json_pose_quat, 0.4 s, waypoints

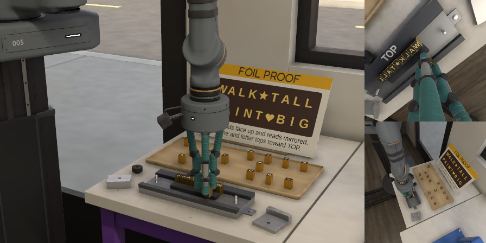R 475 245 51, 1 1 -100, 92 39 1, 20. Camera 1333 -431 587, -77 55 -34, 58 81 -1
{"arm": {"position": [0.475, 0.245, 0.051], "rotation": [0.002, 0.553, 0.833, 0.005], "gripper": 0.020}}

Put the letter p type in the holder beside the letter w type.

{"arm": {"position": [0.478, 0.247, 0.041], "rotation": [0.002, 0.556, 0.831, 0.005], "gripper": 0.017}}
